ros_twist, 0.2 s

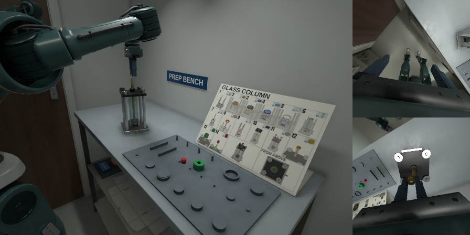R 510 -257 293, 0 0 -100, 73 68 -1, 20. L 393 138 338, 0 0 -100, 0 -100 0, 110. Base. Camera -299 -676 412, 91 22 -36, 25 -97 3

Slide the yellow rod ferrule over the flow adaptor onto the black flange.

right_twist: {linear: {x: 0.014, y: 0.043, z: -0.014}, angular: {x: 0.00, y: -0.03, z: 0.09}}
right_gripper: {position: 0.015}
left_twist: {linear: {x: 0.000, y: 0.000, z: 0.000}, angular: {x: 0.00, y: 0.00, z: 0.00}}
left_gripper: {position: 0.110}
cmd_vel: {linear: {x: 0.000, y: 0.000}, angular: {z: 0.00}}
